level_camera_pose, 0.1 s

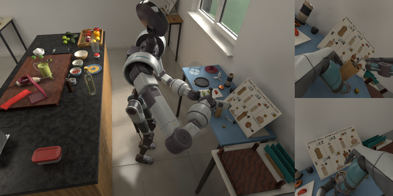R 604 1024 1003, 35 68 65, 88 0 -47, 50, tips 21 9 153, 22 106 154, 9 54 92. L 612 1128 1037, 41 26 -88, -91 -1 -42, 49, tips 21 -11 153, 21 -105 154, 9 -54 93. Base. Camera 2036, 0 69 73, 100 0 0
R651756501535568565588500453050t500500500i500500500m500500500 L653782509541526412409499458049t500500500i500500500m500500500 B500500500

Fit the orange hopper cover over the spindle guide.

R647762495542559569586500448050 L652781511541526412409499458048i500501500m500499500
